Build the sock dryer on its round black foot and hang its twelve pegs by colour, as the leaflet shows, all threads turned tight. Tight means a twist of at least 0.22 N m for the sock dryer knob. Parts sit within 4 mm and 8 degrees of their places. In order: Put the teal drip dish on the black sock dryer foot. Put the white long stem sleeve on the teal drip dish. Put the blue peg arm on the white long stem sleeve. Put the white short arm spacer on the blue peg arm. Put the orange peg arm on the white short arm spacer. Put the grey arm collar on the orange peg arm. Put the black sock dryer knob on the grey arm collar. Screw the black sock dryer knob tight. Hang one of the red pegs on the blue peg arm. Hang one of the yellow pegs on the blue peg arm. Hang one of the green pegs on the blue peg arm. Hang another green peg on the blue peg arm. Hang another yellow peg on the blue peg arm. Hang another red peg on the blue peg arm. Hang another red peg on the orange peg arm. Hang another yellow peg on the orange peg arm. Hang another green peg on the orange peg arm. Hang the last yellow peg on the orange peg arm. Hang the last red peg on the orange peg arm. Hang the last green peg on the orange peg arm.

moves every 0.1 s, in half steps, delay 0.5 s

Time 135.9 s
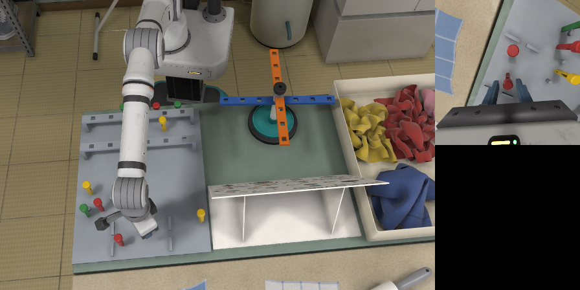C559 R449783353499600499442500582037e452709445

hold
hold
hold
R502486504500498500500
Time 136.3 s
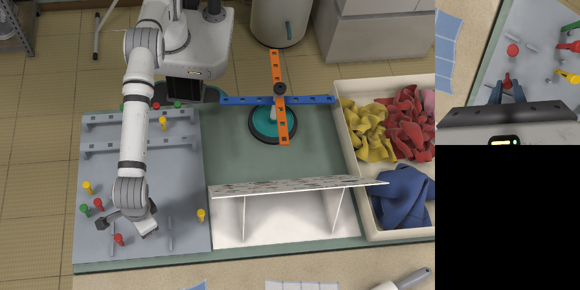C559 R449783353499600499442500582022e452708445

R510470510
R532456532500492500500
R557450551500486500500
R575448565500482500500
R579448567500482500500
R581450565500482500500
R583452563502482500500
